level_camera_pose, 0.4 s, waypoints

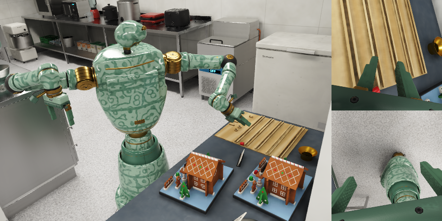R -501 549 1032, 0 100 0, -84 0 54, 110. L 355 762 1231, 72 69 1, 37 -37 -85, 31. Base. Camera 871, -4 47 88, 100 9 0
R375637508500600500416500554110 L589690558572569501537463415031 B500500500

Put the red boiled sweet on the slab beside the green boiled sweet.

L588693552576562482495477403031
